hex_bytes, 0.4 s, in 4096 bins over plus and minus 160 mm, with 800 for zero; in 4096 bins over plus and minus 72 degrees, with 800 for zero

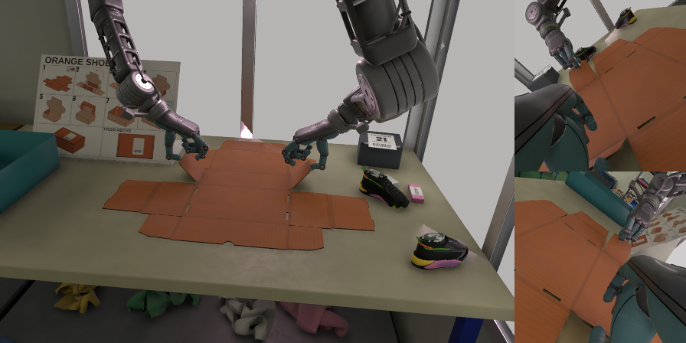R 132 440 941, -14 99 2, -99 -14 8, 21, tips 17 23 104, 16 74 108, 6 44 74, -10 40 66. L -165 442 967, 14 99 0, -99 14 9, 23, tips 14 -21 105, 16 -74 107, 6 -44 74, -10 -40 66. Base. Camera 495, 2 43 90, 100 -4 0

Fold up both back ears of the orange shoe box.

7FC8507D6803803807C6D8087E081C8008008008008008008008008007FD7B37DD800800800CC682E81080B800800800800800800800800800800800800
